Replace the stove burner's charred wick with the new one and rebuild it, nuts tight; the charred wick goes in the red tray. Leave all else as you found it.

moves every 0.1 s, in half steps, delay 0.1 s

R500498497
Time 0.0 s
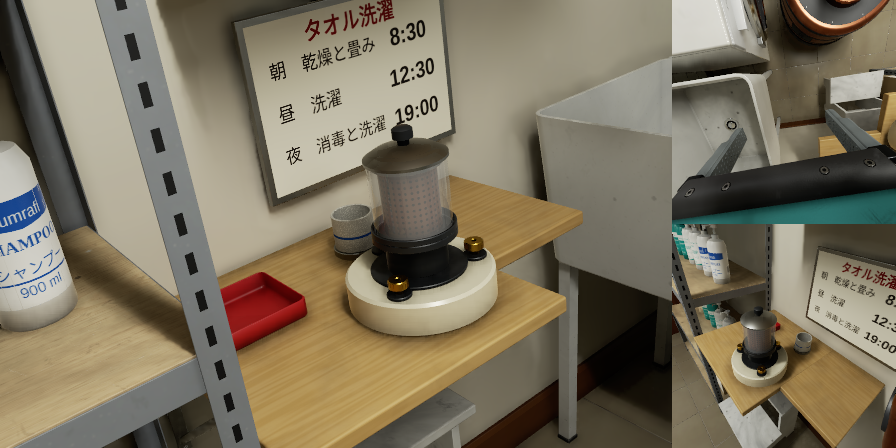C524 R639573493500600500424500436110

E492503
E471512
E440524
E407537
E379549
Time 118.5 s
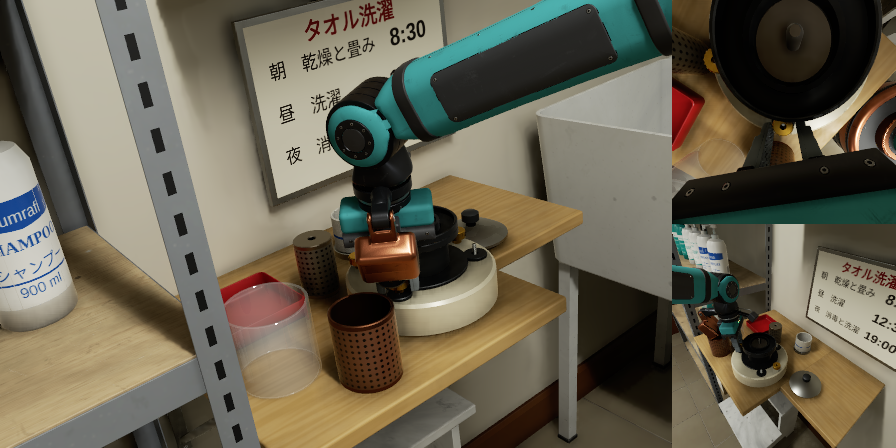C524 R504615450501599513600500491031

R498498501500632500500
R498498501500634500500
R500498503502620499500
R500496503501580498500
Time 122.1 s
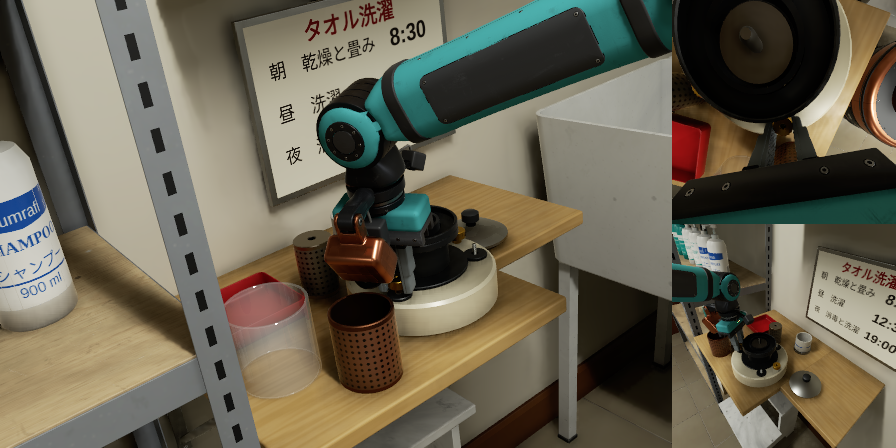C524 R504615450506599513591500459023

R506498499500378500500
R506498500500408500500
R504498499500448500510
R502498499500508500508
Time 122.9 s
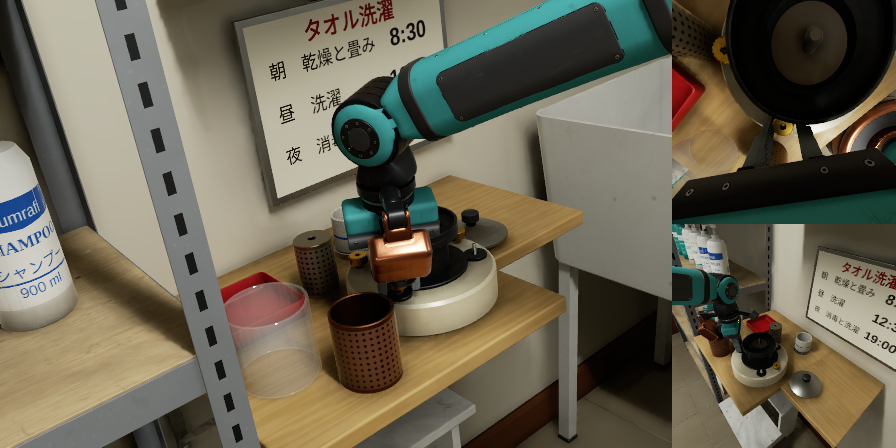C524 R504615450500599514600500496031

R498498500500630500500
R499498503500632500500
R499498503500634500500
R500498503500614500500
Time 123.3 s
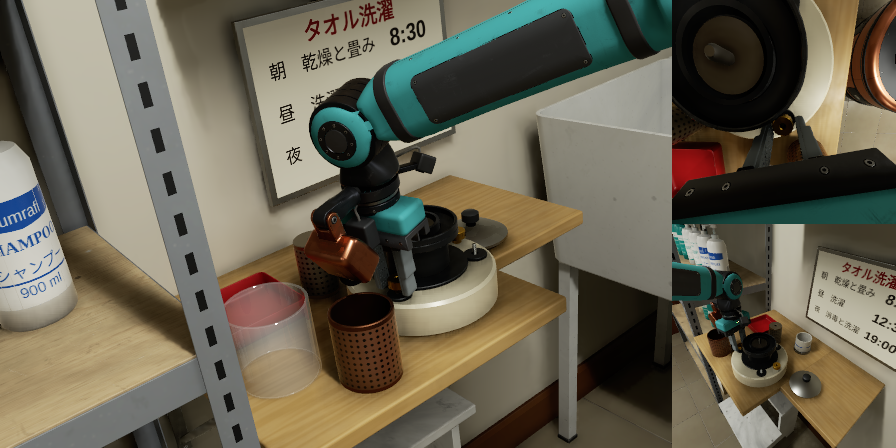C524 R503615450510599509569500427031

R502496501500572500500
R503496499500512500485
R503498497500446500500
R503498497500400500500
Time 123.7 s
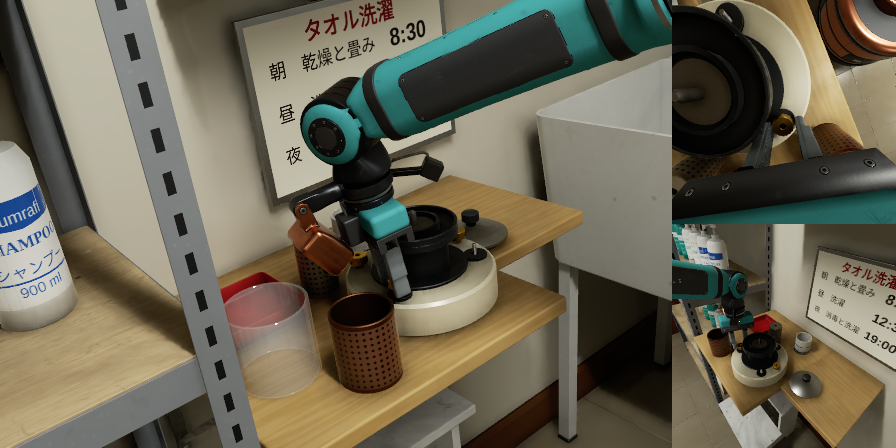C524 R503615450513599505539500408031

R504498496500376500500
R505496496500370500500
R506496497500370500500
R506498499500372500500
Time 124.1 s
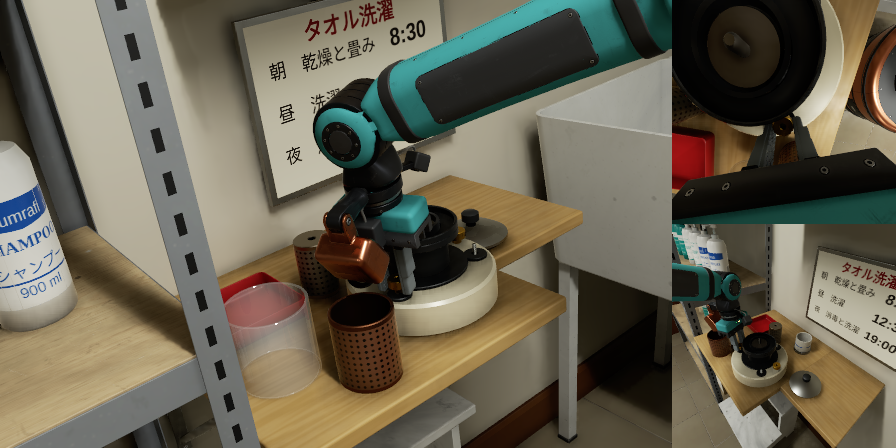C524 R504615450507599512585500448025

R506498498500374500500
R506498499500386500500
R504498500500422500500
R502498498500470500510
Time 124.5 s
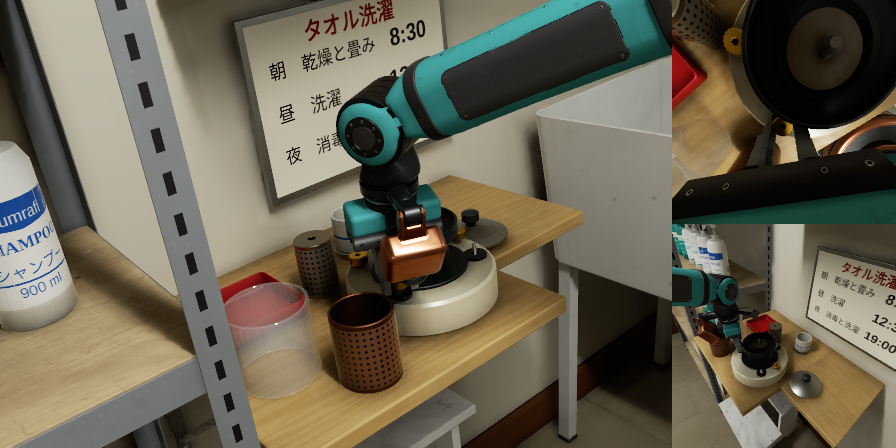C524 R504615450497599513598500520025

R501496498500532500506
R499496497500580500500
R498496499500610500500
R498498502500622500500
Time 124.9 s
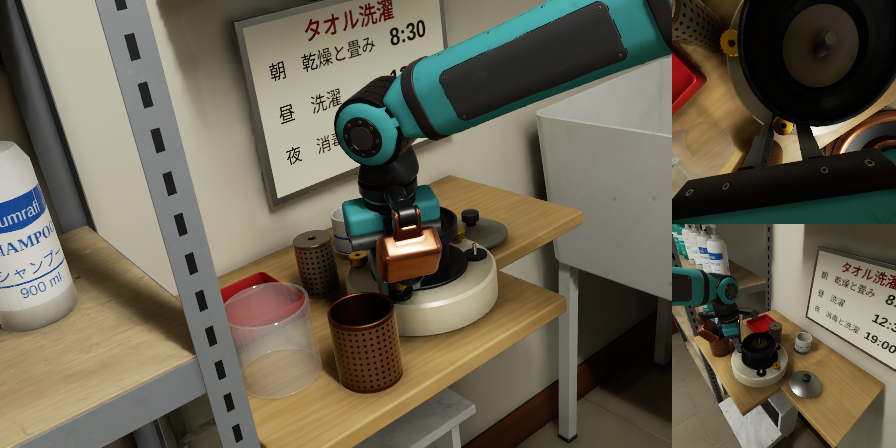C524 R504615449499599513600500507031

R498498502500628500500
R498498500500632500500
R498496501500634500500
R499498503500632500500
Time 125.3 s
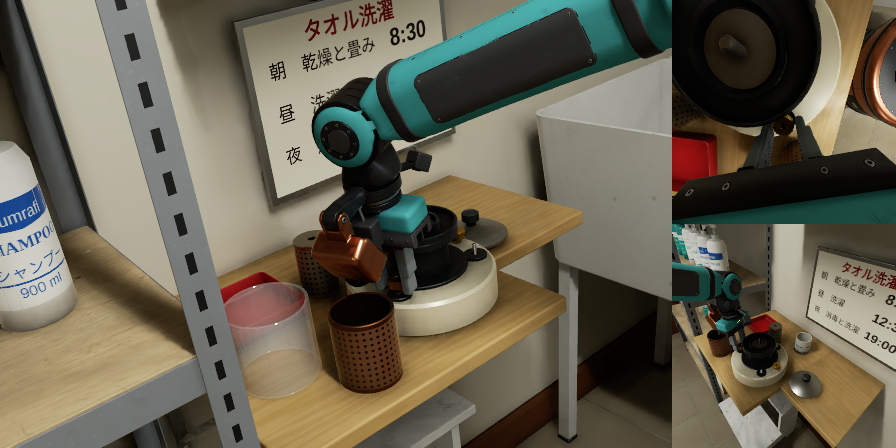C524 R503615450509599510577500436031

R500498503500598500500
R502498501500552500485
R503498499500484500500
R503496497500424500500
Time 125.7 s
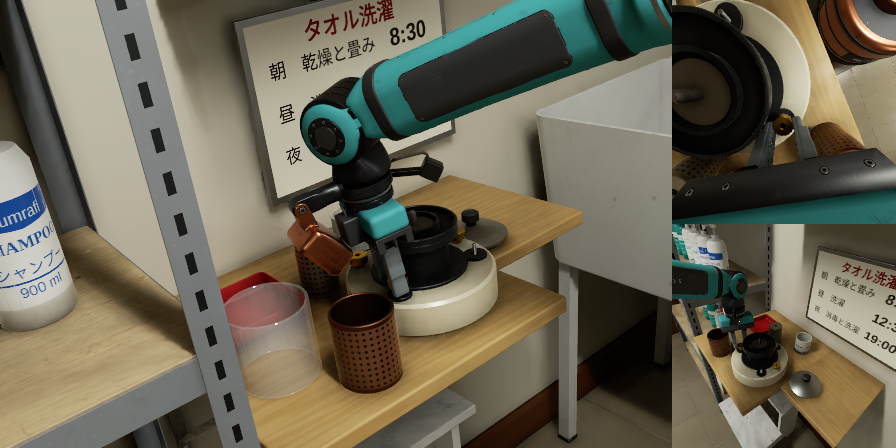C524 R503615450513599505535500406025

R506496496500386500500
R505496496500370500500
R505496497500368500500
R506496498500370500500
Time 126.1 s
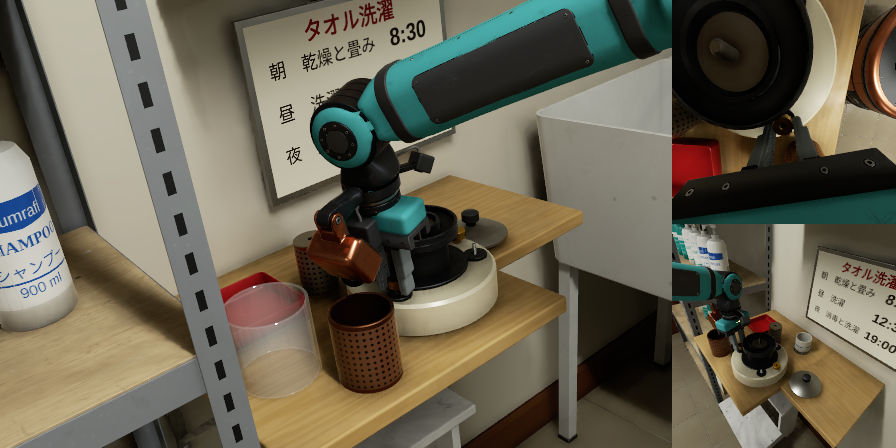C524 R503615450508599511579500438025

R506496499500374500500
R506496500500376500500
R506496500500400500500
R504496500502438500500
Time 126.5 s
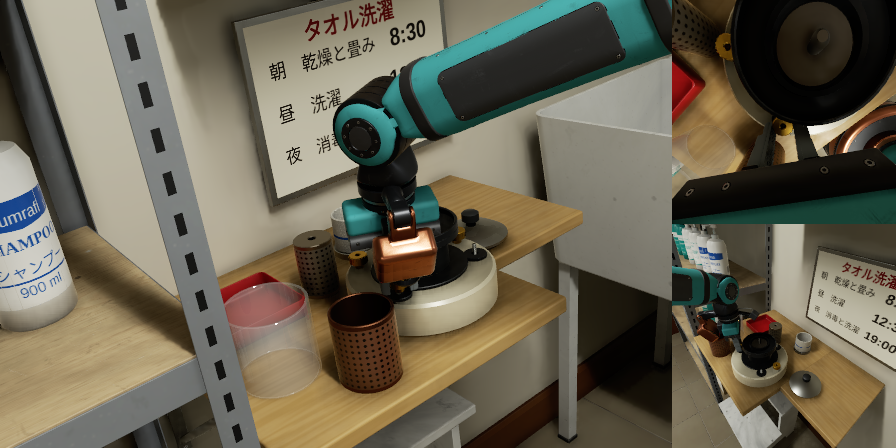C524 R504615450497599513598500519025

R502496501500496500510
R500496500500554500506
R498496499500596500500
R499498498500618500500
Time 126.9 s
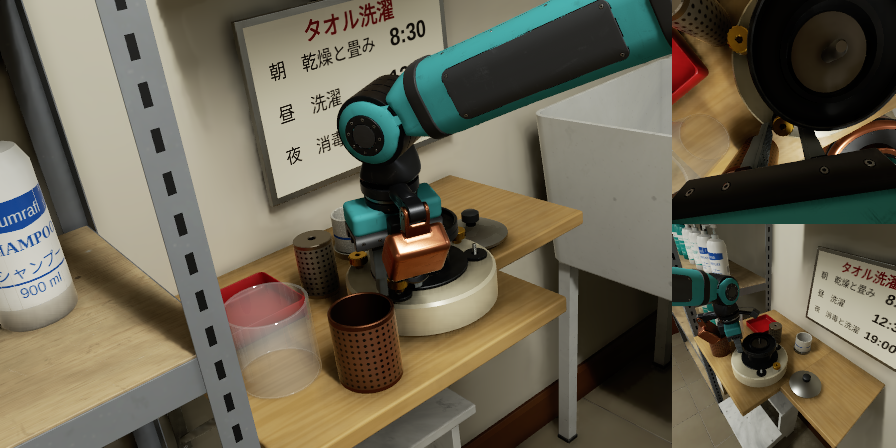C524 R504615450498599513599500517031

R498498500502626500500
R498498500500630500500
R499498502500632500500
R499498503500632500500
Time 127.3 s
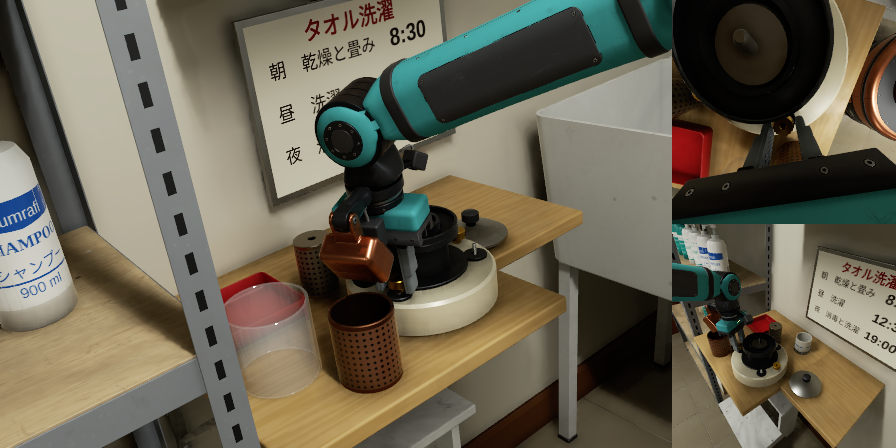C524 R504615450507599511584500445031

R500498503500620500500
R500498500500580500500
R501498498500526500485
R503498499500458500500
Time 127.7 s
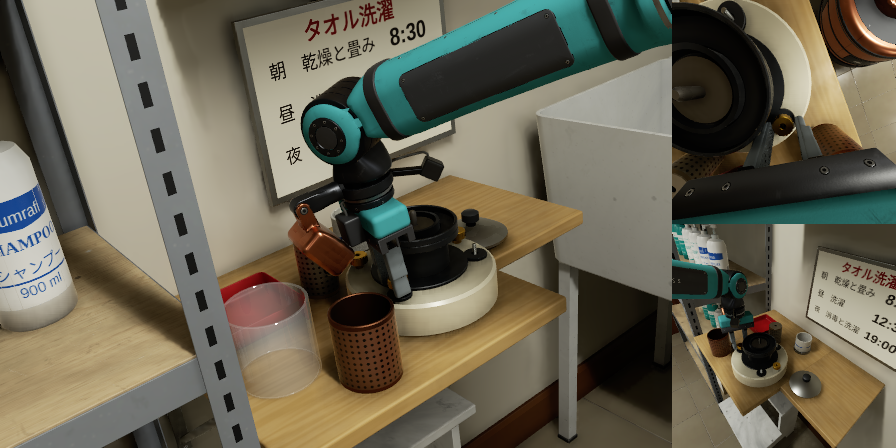C524 R503615450513599505536500407031

R503496497500408500500
R506496496500378500500
R505496496500370500500
R506496497500368500500
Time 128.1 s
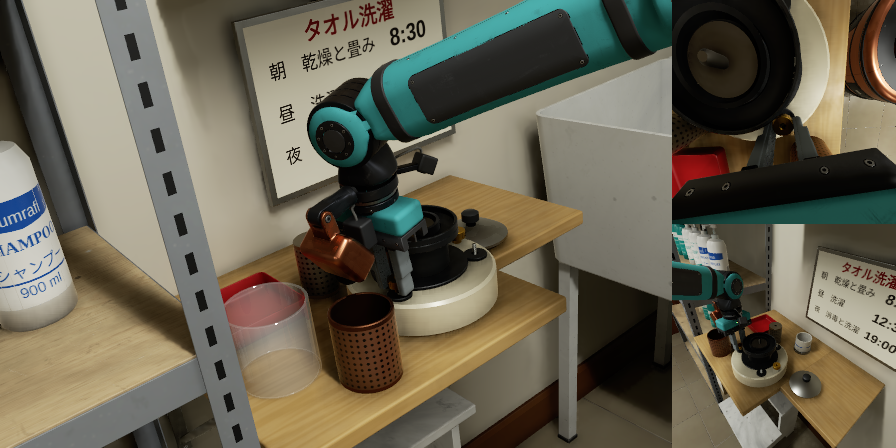C524 R503615450510599510571500429025

R506496498500372500500
R506498500500374500500
R506498499500382500500
R504498500500414500500
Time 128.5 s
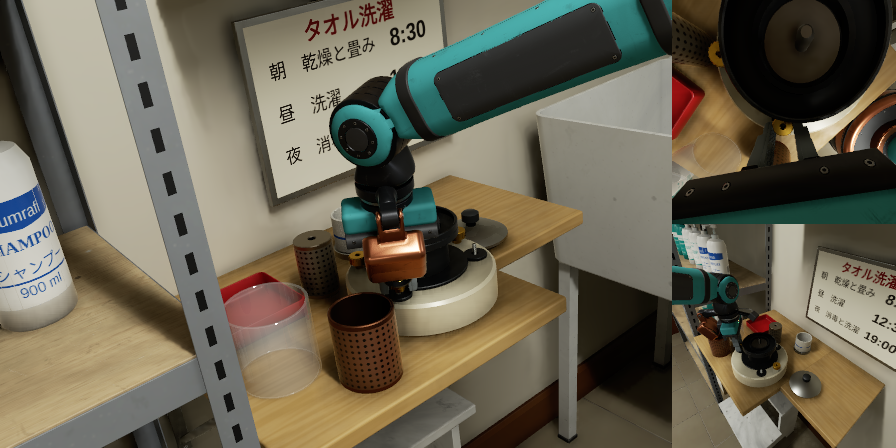C524 R504615450500599513600500499025

R504498501500458500510
R500498500500520500506
R498496499500572500500
R499496497500606500500
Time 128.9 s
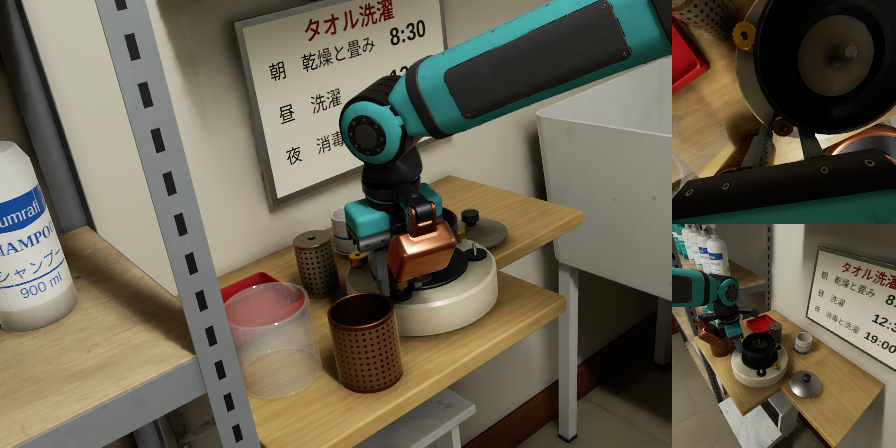C524 R504615450496599513597500526031

R498496500502622500500
R500498500500628500500
R498498500500632500500
R499498503500632500500
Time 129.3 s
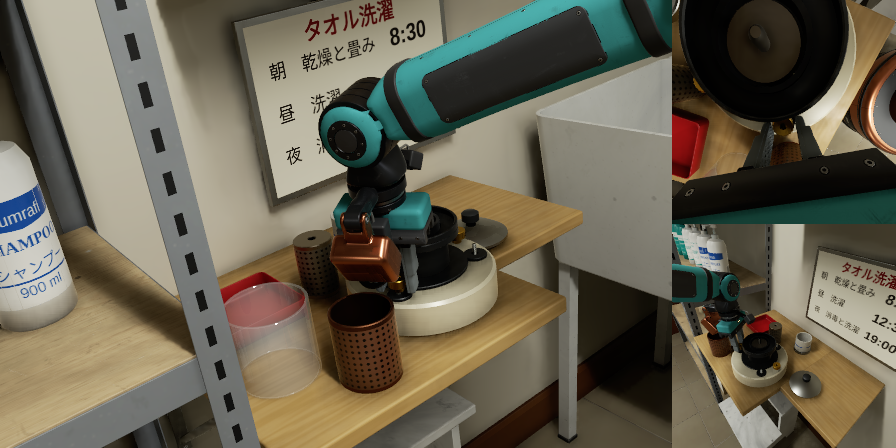C524 R504615450506599512590500456031

R499498503500632500500
R500498503501606499500
R500496500500564500500
R501496498500526500500
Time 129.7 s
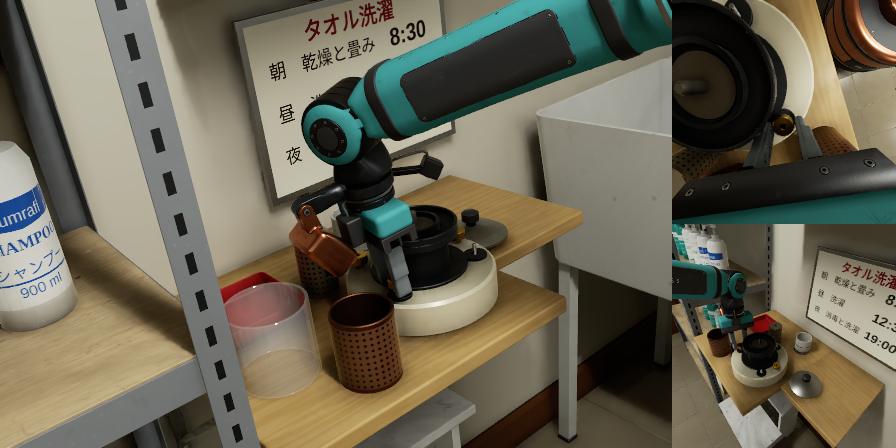C524 R503615450512599506544500410031

hold
R502498501
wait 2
R503498499500492500485
R503498497500456500500
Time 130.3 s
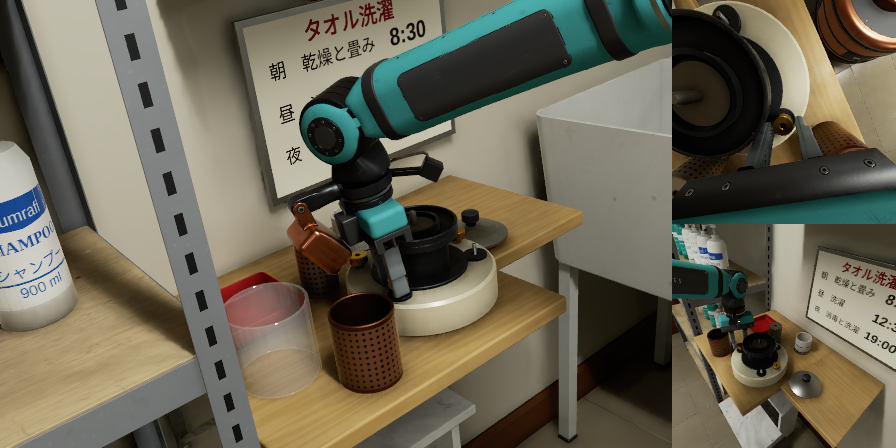C524 R503615450513599504533500406031

R503498497500412500500
R506498496500382500500
R507498497500370500500
R507498495500370500500
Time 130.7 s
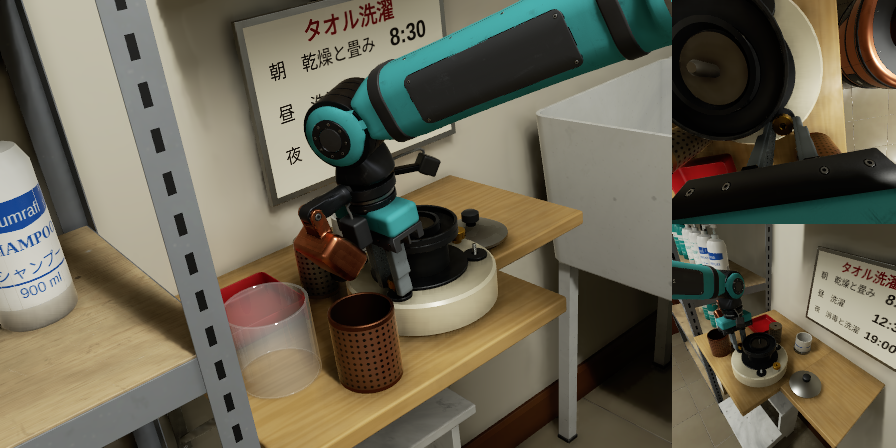C524 R503615450511599508561500421025

R506498498500370500500
R506498499500374500500
R506498501500378500500
R504494500500406500500
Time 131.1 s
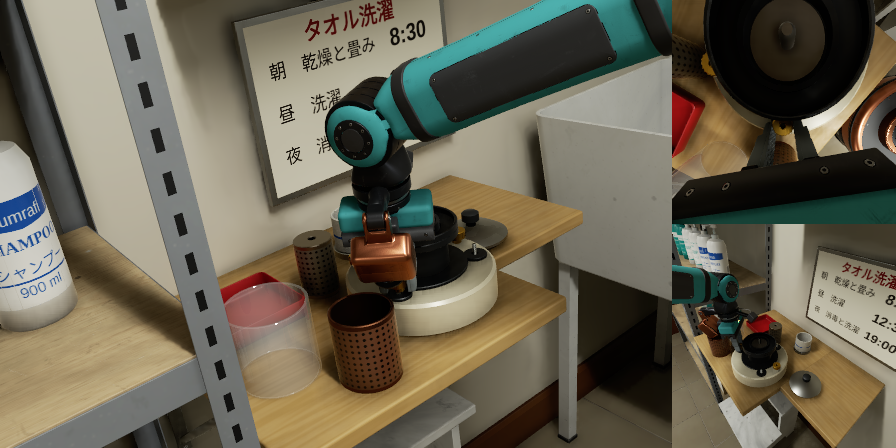C524 R504615450501599514600500496025

R504492501500446500500
R502490499
hold
hold
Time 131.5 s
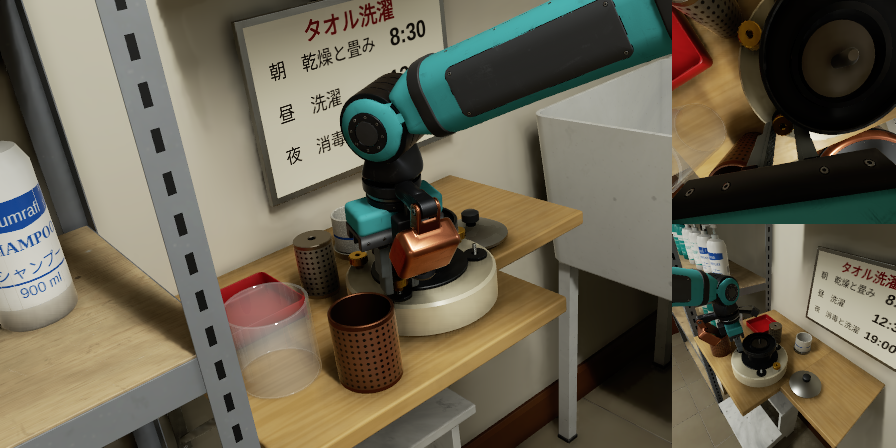C524 R505614450495599513593500536025

hold
R503482499
R507470498500502500500
R524470494500506500500
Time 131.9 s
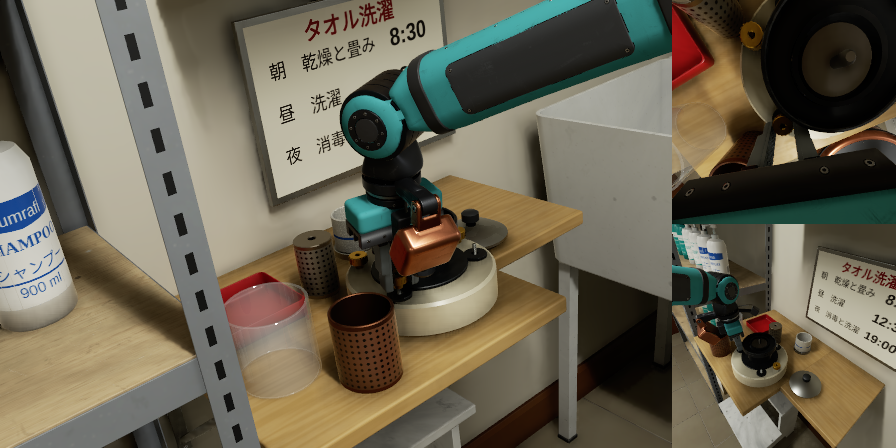C524 R505613450495599513593500536025

R542480491500512500500
R560492488500518500500
R567502485500520500500
R554518488500516500500
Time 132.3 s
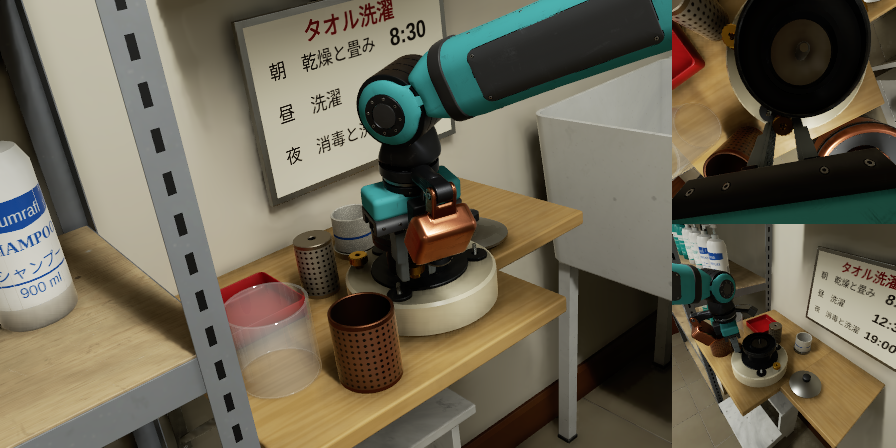C524 R512610448496599513596500529025

R536534492500510500500
R518536496
R507530498
R504516499
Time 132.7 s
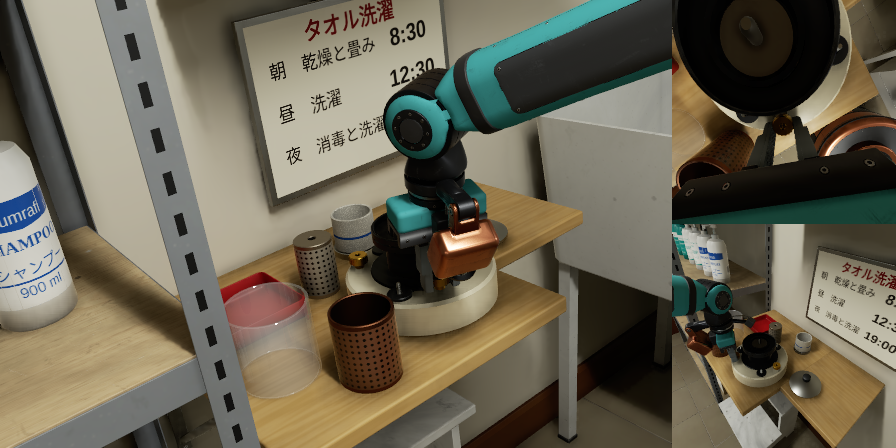C524 R517614447497599513597500524025

R502506499500500500515
hold
hold
hold
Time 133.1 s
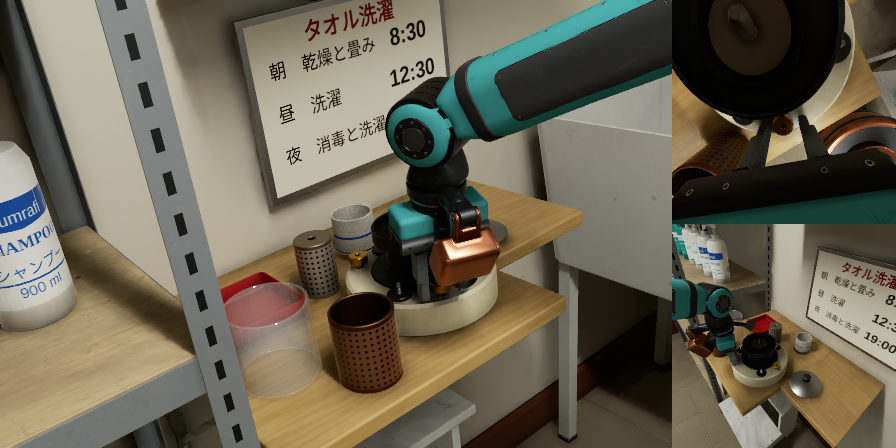C524 R518617447497599513597500524040

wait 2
R502480499
R502460500
R502432500500504500500
R502414500500508500500
R499412504500520500500
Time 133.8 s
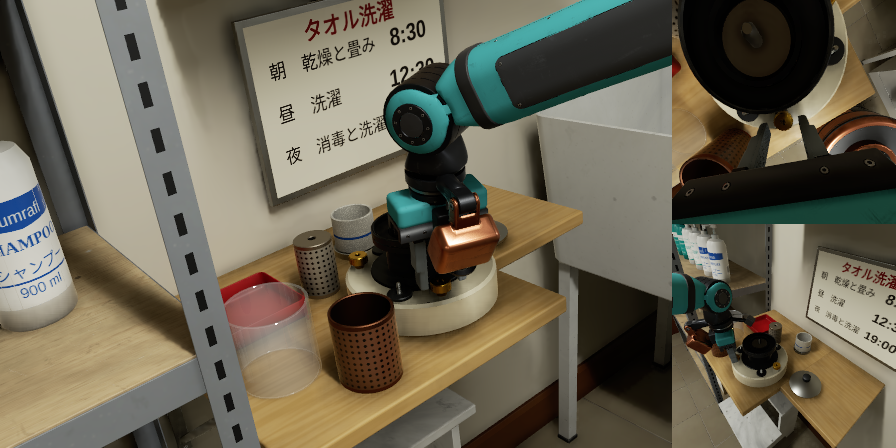C524 R518611447497599513597500523040

R500422508498536500500
R499440516498562500500
R499456524496584501538
R497468528496598502500
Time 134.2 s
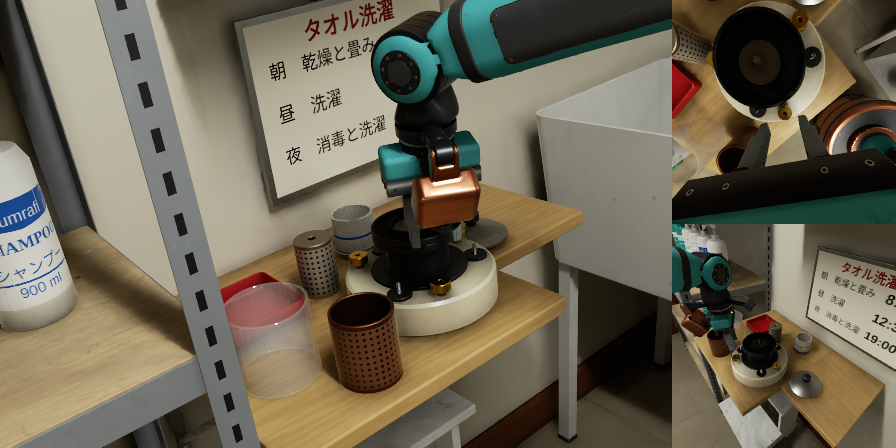C524 R518598448500599513600500504040

R497476528494604503500
R497478528496606501500
R497480528496608502500
R496486527498608504500
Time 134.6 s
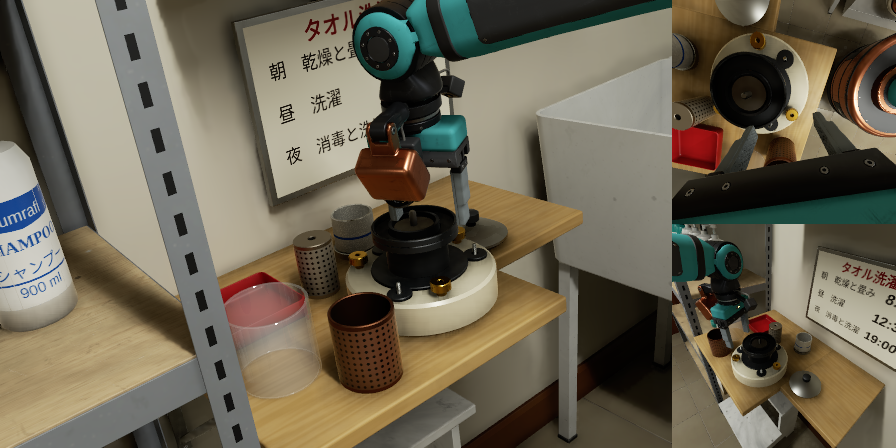C524 R517594453504600509588500453078

R494490527497608505500
R493494528498608506500
R493496528499608506500
R494498528500606506500
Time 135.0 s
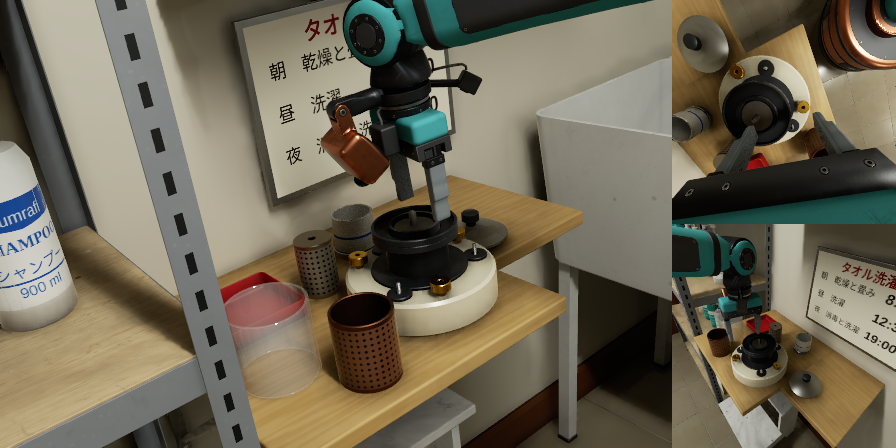C524 R515592458506600502534500406078

R492498529501606506500
R493500530502606506500
R494498529503606504500
R494498527503602503500
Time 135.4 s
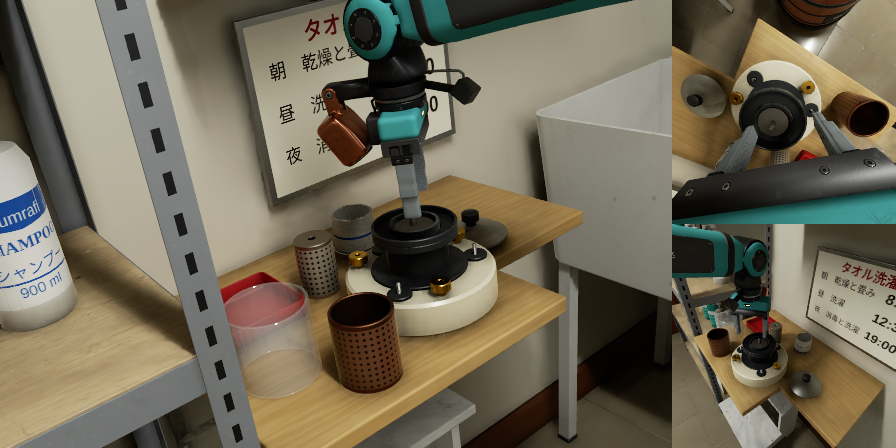C524 R514592463503600499471500404078

R494498525502592504500
R496508519502568503500
R498516513503544503500
hold
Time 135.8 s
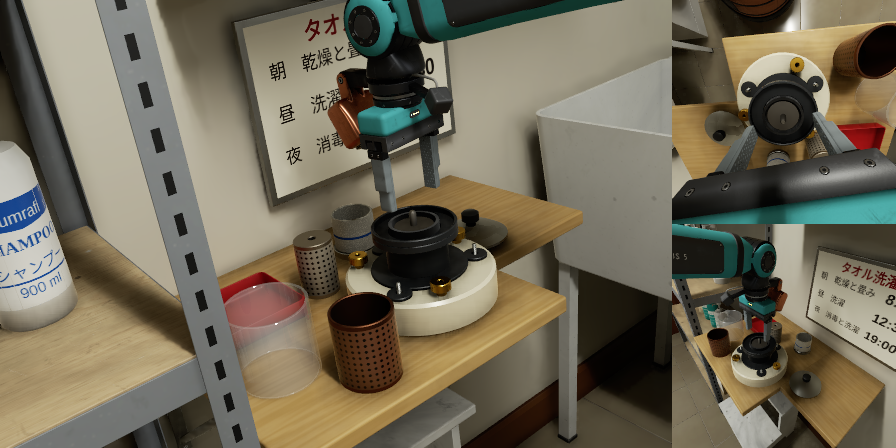C524 R513592468500600499425500434078

hold
hold
R501498498500500500500
hold
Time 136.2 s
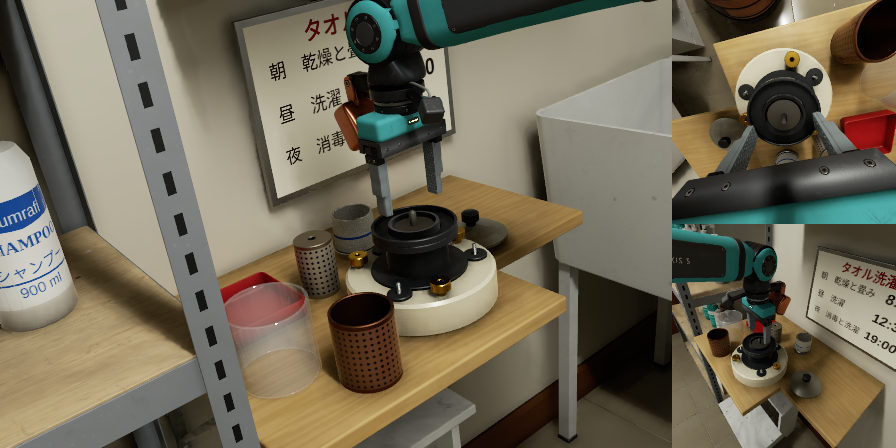C524 R512594469500600500419500441078

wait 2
R503516500
R503534500
R503544500
R501540498
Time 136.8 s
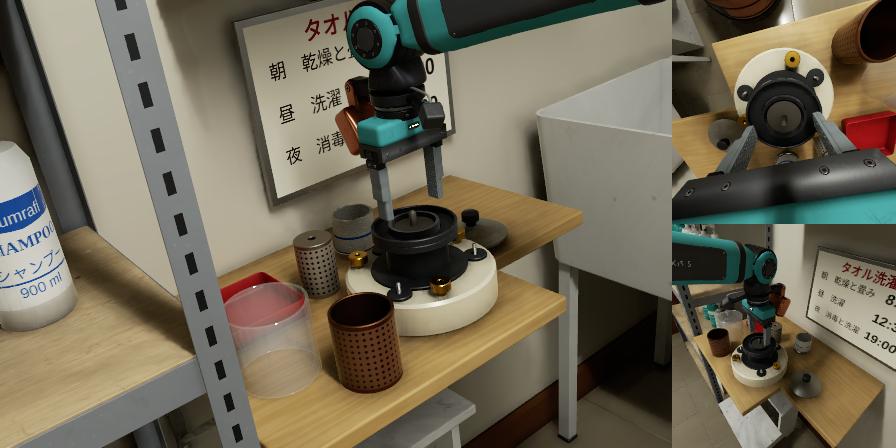C524 R513597469500600500419500441078

R501524498
R501510498500500500525
R503502500
R503502500
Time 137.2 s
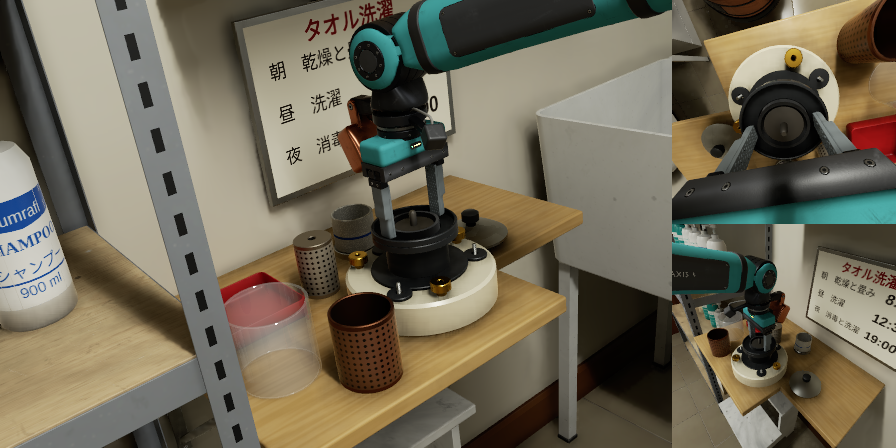C524 R512602469500600500419500441079

hold
R501504498
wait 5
R503486500
R503464500
R503424500
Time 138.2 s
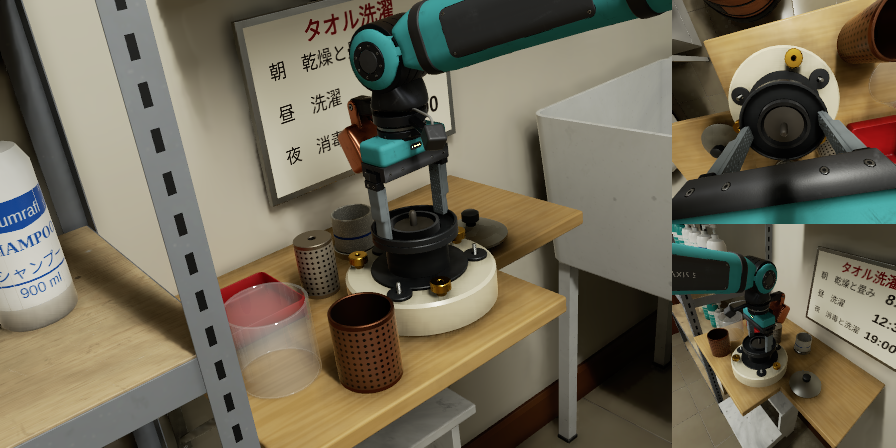C524 R512602469500600500419500441091

R501392498
R503380500
R508386503500498500500
R525414516500490500500
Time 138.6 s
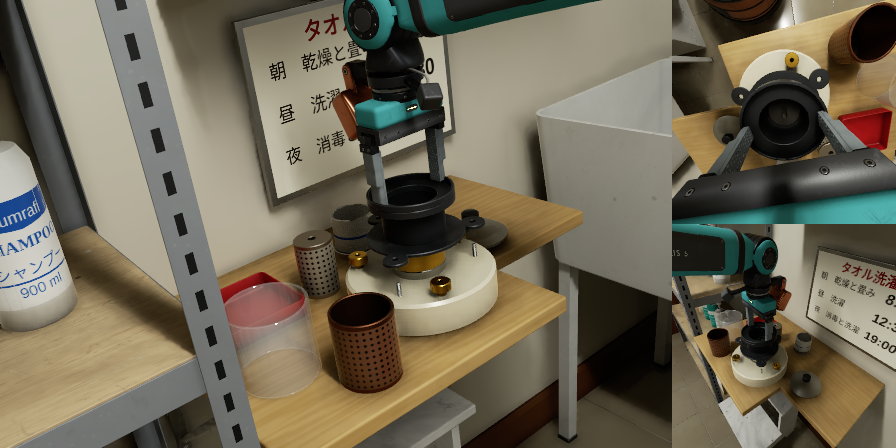C524 R513587469500600500419500441091

R546442532500482500500
R573472550500470500500
R591490563500464500500
R593510569500460500500
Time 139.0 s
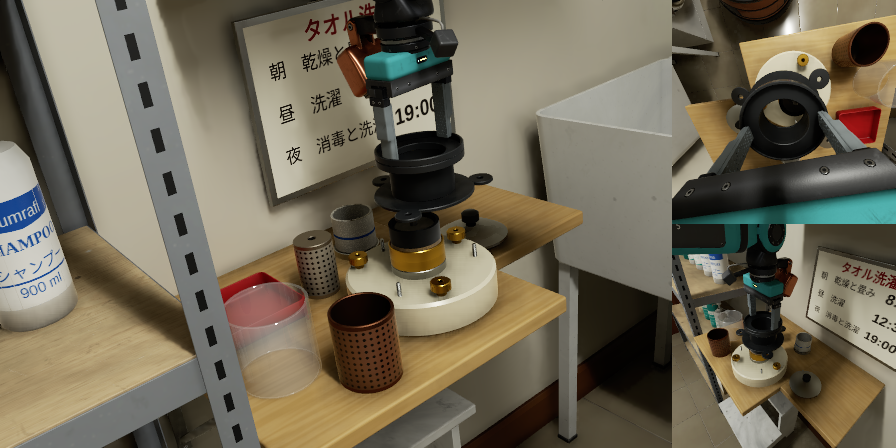C524 R519576474500600500425500434091

R586526575500458500500
R579538585500454500500
R572544599500452500500
R564546609502448499500
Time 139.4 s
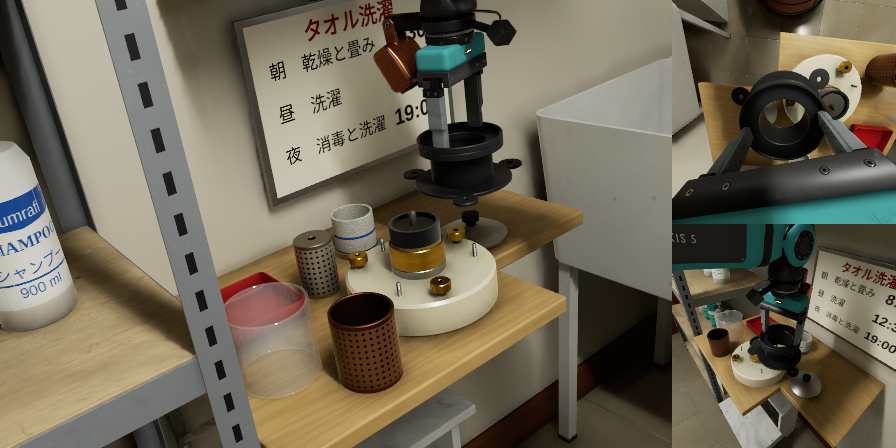C524 R534580487500600500444500417091

R552546615502448499500
R536546620502446499500
R523546624500446500500
R506544625500448500500
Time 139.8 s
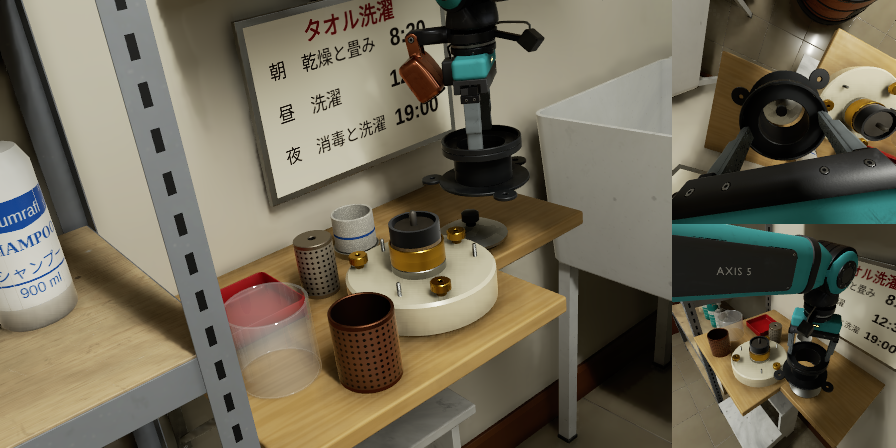C524 R543587504500600500469500405091

R492546626500450500500
R480550621502452500500
R471556615502456500500
R464558605502460500500
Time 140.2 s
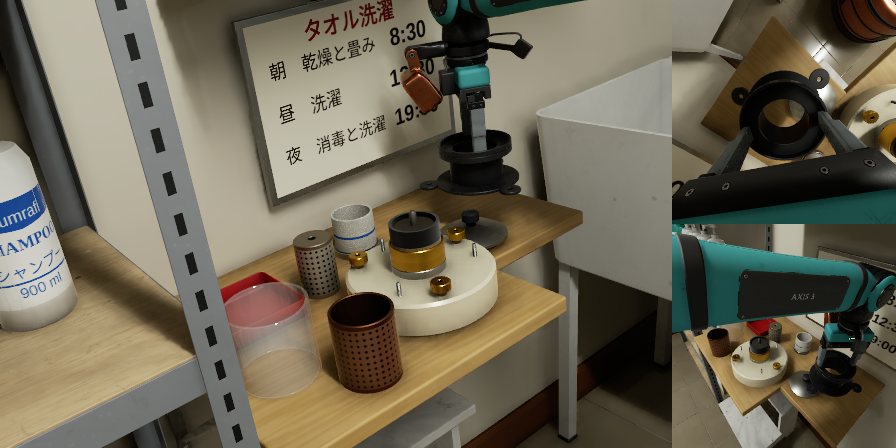C524 R543597529500600500503500400091

R465558591500466500500
R471552566500476500500
R481542541500486500500
R489524518502492500500
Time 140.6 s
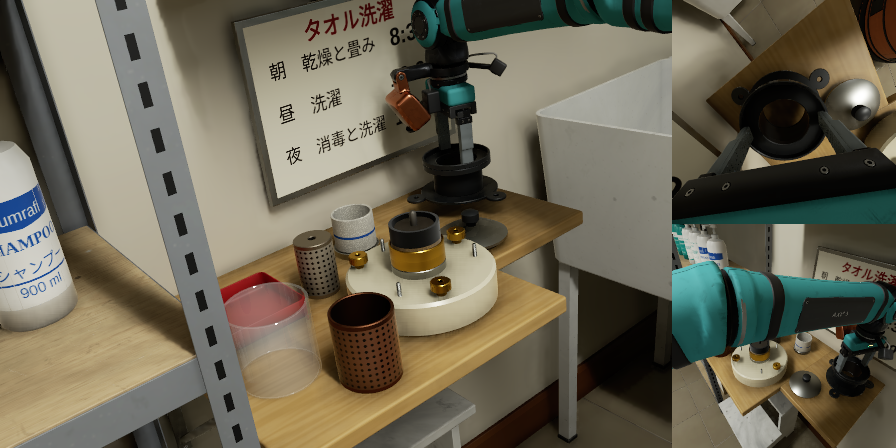C524 R538608545500600500525499403091

hold
hold
hold
hold
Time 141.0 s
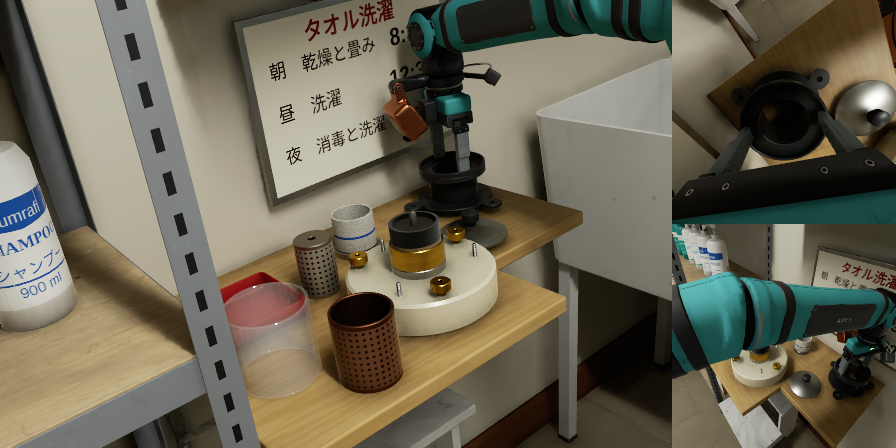C524 R536612548500600500528500404091

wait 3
R501502496
R501510498
R501514498
R501514498
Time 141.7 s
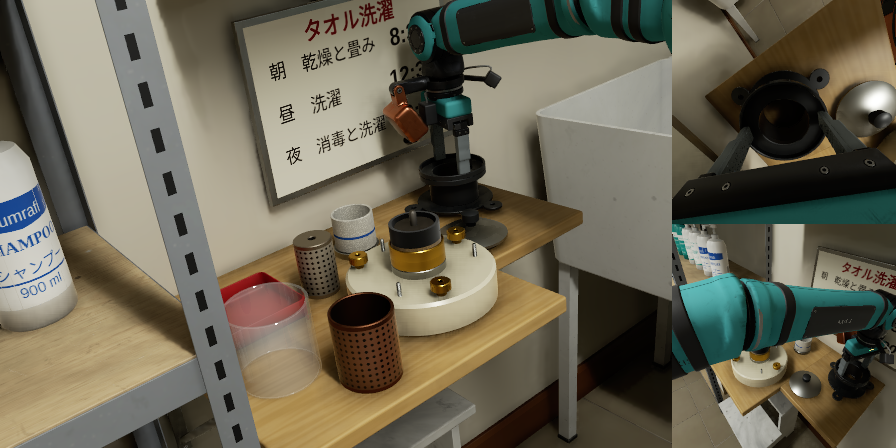C524 R536613548500600500528500404091

R501508498
hold
R501500498500500500490
R501500498500500500490
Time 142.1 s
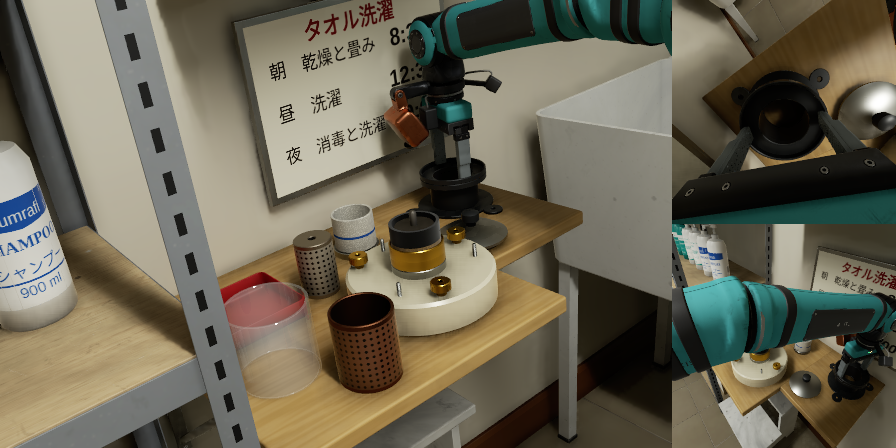C524 R536615548500600500528500404091

R501500498500500500492
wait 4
R499496496
R497496495
hold
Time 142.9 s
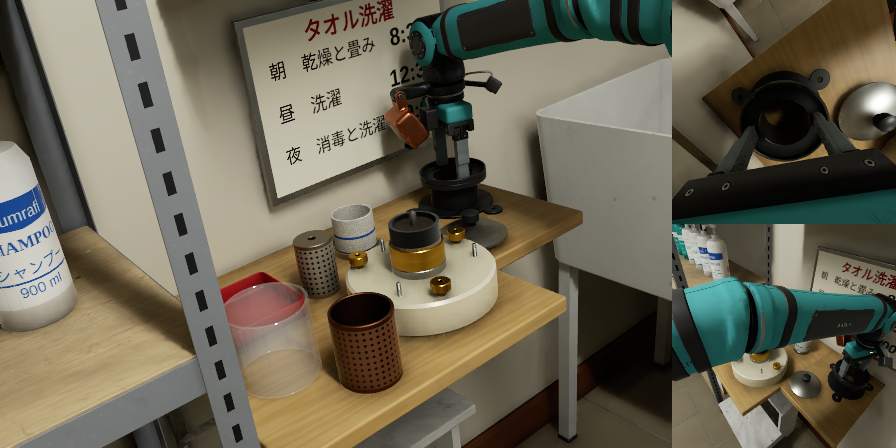C524 R537615548500600500528500404078

hold
hold
R499480496500502500500
R498464491500504500500
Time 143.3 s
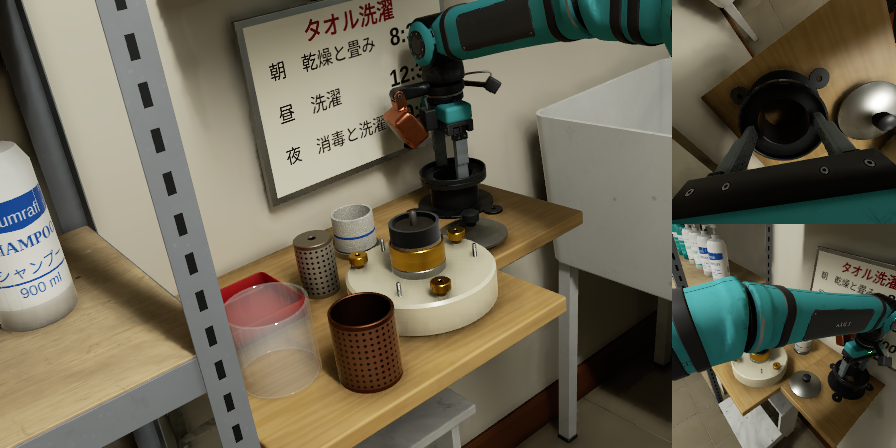C524 R536615548500600500528500404078

R493452475500510500500
R486450453500520500500
R477454424500532500500
R472458401502542500500
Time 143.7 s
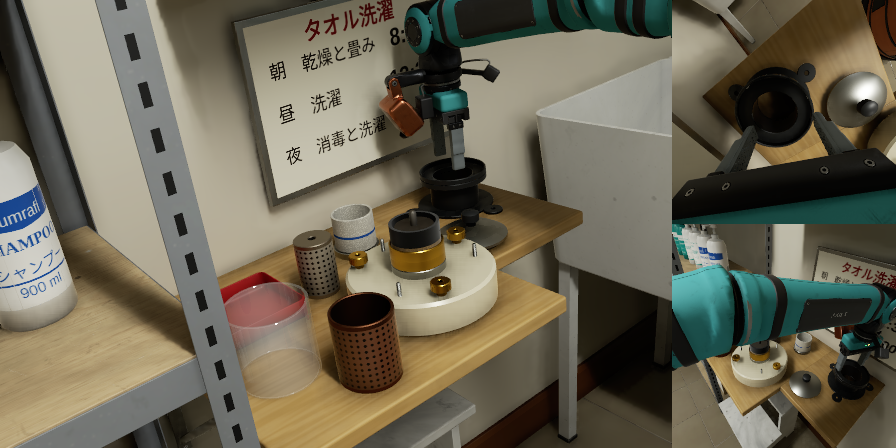C524 R535608543500600500520500402078

R465466386500550500500
R465466379500552500514
R464468379500552500500
R464466378500552500500
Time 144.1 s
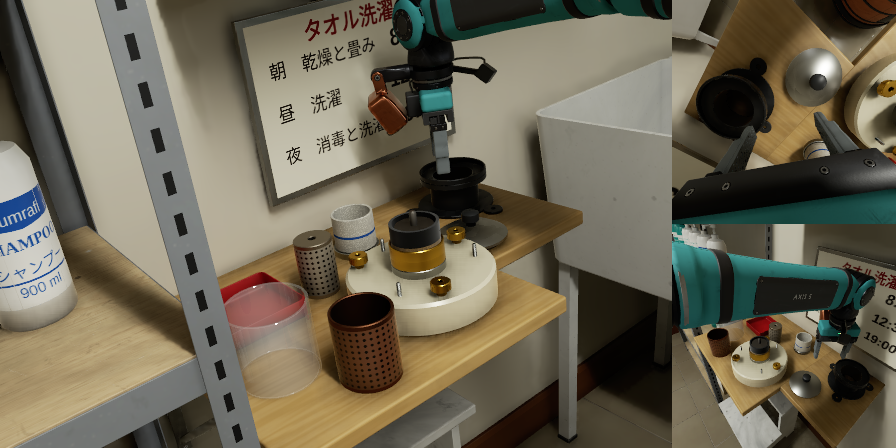C524 R529602524500600500491500400091

R464466378500552500500
R465466379500554500500
R465468379500554500500
R464468379498554501500
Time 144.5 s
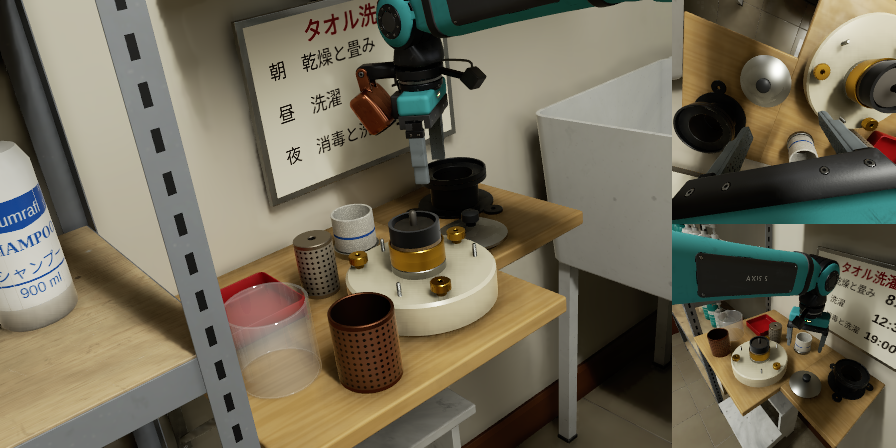C524 R523597506500600501464501407092

R466470379498552501500
R467474380499552503500
R467488386500550500500
R470498398500544500500
